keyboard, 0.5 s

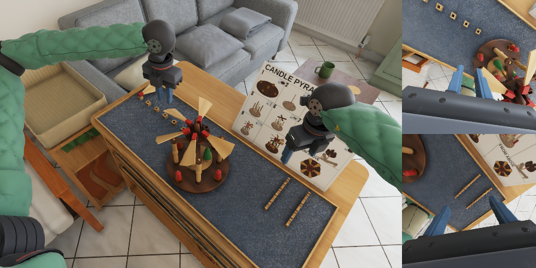R 285 578 376, 0 100 0, 95 0 30, 80. L -108 561 583, -2 100 -2, 89 1 -45, 24. Camera 1566, 1 79 61, 100 -2 0

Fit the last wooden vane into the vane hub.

L> a41 f35 w63 i1 q44 j1
